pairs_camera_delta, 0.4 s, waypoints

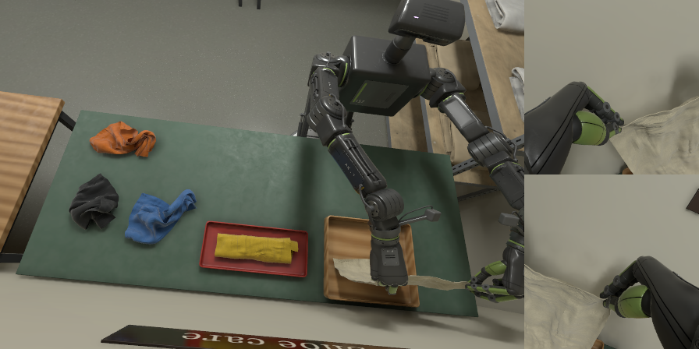R 330 272 644, 23 64 73, -7 76 -65, 0, tips 13 43 125, 24 49 125, 6 52 126, -10 43 56, -22 42 51. L 540 289 639, -45 57 69, 7 -75 66, 0, tips 15 -41 125, 24 -46 124, 6 -50 127, -10 -43 56, -22 -42 51. Base. Camera 1005, 8 -33 -94

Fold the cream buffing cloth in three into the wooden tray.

R: position x=-1 y=+6 z=+4 rotation rx=-1.1 ry=-0.2 rz=+0.0 grip=+1 thumb thumb_x=+7 thumb_y=+41 thumb_z=-24 index index_x=-6 index_y=-20 index_z=-11 middle middle_x=-1 middle_y=-20 middle_z=-13 ring ring_x=+0 ring_y=+0 ring_z=+0 little little_x=+0 little_y=+0 little_z=+0 | L: position x=-1 y=+6 z=+4 rotation rx=-1.1 ry=-0.5 rz=+0.1 grip=+1 thumb thumb_x=+5 thumb_y=-40 thumb_z=-24 index index_x=-8 index_y=+17 index_z=-9 middle middle_x=-3 middle_y=+21 middle_z=-14 ring ring_x=+0 ring_y=+2 ring_z=+1 little little_x=+1 little_y=+1 little_z=+0 | base forward=+0 left=-1 turn_left=+0.0
